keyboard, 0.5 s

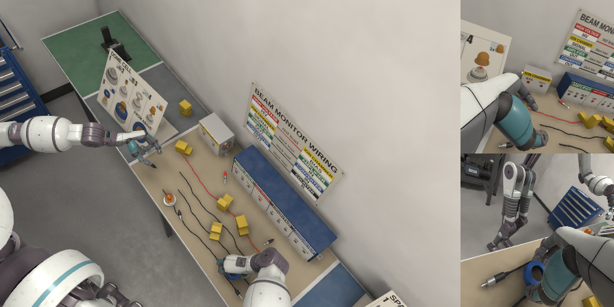R 123 1386 259, -1 100 0, -96 -1 27, 48, tips 22 21 153, 34 89 154, 9 89 154. L -228 1265 702, 63 63 -46, -59 0 -81, 29, tips 21 -24 153, 22 -92 155, 9 -54 92. Camera 2293, 7 86 50, 100 -8 0

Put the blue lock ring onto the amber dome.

R> a47 r42 w50 x15
